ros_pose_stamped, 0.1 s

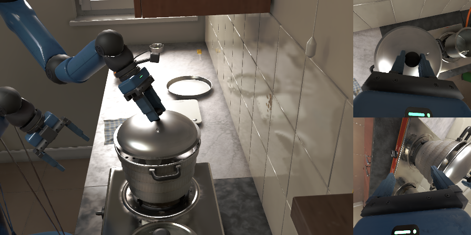R 515 -184 278, 54 29 -79, 42 72 55, 94. L 727 -68 370, 55 -4 -83, -7 -100 0, 37. Base. Camera 1089 -996 928, -27 82 -50, 96 30 -3
right_pose: {position: {x: 0.5155, y: -0.1837, z: 0.2784}, orientation: {x: 0.292, y: 0.900, z: 0.234, w: 0.225}}
right_gripper: {position: 0.0940}
left_pose: {position: {x: 0.7274, y: -0.0680, z: 0.3698}, orientation: {x: 0.956, y: -0.032, z: 0.290, w: 0.010}}
left_gripper: {position: 0.0366}
base: {forward: 0.0000, left: 0.0000, turn_left: 0.000}

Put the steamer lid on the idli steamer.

right_pose: {position: {x: 0.5148, y: -0.1825, z: 0.2789}, orientation: {x: 0.292, y: 0.900, z: 0.234, w: 0.225}}
left_pose: {position: {x: 0.7274, y: -0.0689, z: 0.3595}, orientation: {x: 0.956, y: -0.032, z: 0.292, w: 0.012}}
left_gripper: {position: 0.0000}
base: {forward: 0.0000, left: 0.0001, turn_left: 0.000}
